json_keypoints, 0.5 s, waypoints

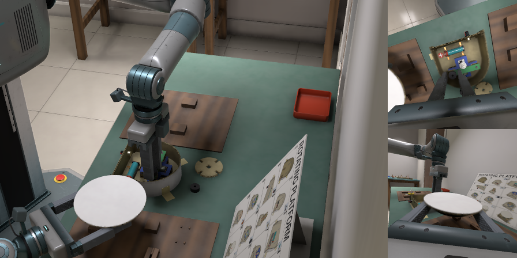R 657 -204 97, 31 95 0, 95 -31 0, 114. L 621 -25 55, 0 0 -100, -26 96 0, 34. Base. Camera 1410 -852 1093, -48 61 -63, 79 61 -2
{"right": {"points": [620.1, -318.3, 96.4, 592.9, -183.6, 96.9, 720.7, -224.6, 96.9]}, "left": {"points": [620.9, -25.1, 174.9, 614.3, 0.4, 54.8, 628.4, -51.3, 55.0]}, "base": [0.0, 0.0, 0.000]}

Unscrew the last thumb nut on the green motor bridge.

{"right": {"points": [620.4, -318.3, 97.9, 594.5, -184.0, 97.5, 719.8, -224.2, 97.8]}, "left": {"points": [620.9, -24.7, 174.9, 644.0, -11.0, 54.9, 598.2, -38.9, 54.9]}}
